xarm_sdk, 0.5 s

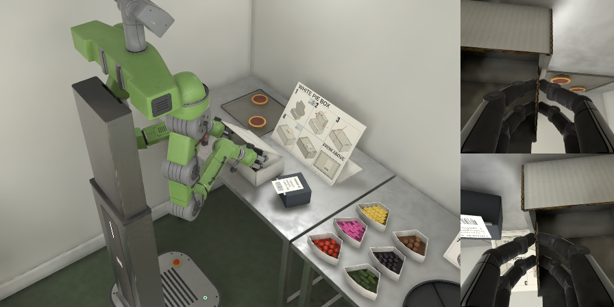R 488 -87 132, 77 -1 -63, 4 100 4, 0, tips 18 -8 146, 18 6 146, -18 7 147, -18 -7 147. L 489 135 133, 77 0 -64, -4 100 -4, 0, tips 19 7 146, 18 -6 146, -18 -7 147, -18 6 146. Base. Camera -574 -1301 1562, 45 61 -66, 80 -60 0
right.set_servo_cartesian([488.2, -86.9, 132.2, 176.7, 50.6, 175.1])
right.set_gripper_position(0)
right.move_thumb(18.4, -7.6, 146.3)
right.move_index(18.4, 6.1, 146.3)
right.move_middle(-18.4, 7.1, 146.8)
right.move_ring(-18.4, -6.7, 146.5)
left.set_servo_cartesian([489.0, 134.6, 133.4, -176.2, 50.5, -174.7])
left.set_gripper_position(0)
left.move_thumb(18.6, 7.5, 146.2)
left.move_index(18.4, -6.4, 145.7)
left.move_middle(-18.4, -7.2, 146.9)
left.move_ring(-18.4, 6.4, 146.3)
base.move(0.0, 0.0, 0.0)

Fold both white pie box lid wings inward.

right.set_servo_cartesian([484.3, -86.2, 115.7, 175.8, 58.4, 174.7])
right.move_thumb(18.4, -6.7, 145.3)
right.move_index(18.4, 4.7, 145.3)
right.move_middle(-18.4, 5.4, 145.7)
right.move_ring(-18.4, -5.4, 145.6)
left.set_servo_cartesian([483.8, 134.3, 114.9, -174.5, 58.4, -173.8])
left.move_thumb(18.6, 6.4, 145.6)
left.move_index(18.4, -5.5, 145.2)
left.move_middle(-18.4, -5.0, 146.4)
left.move_ring(-18.4, 5.1, 145.9)
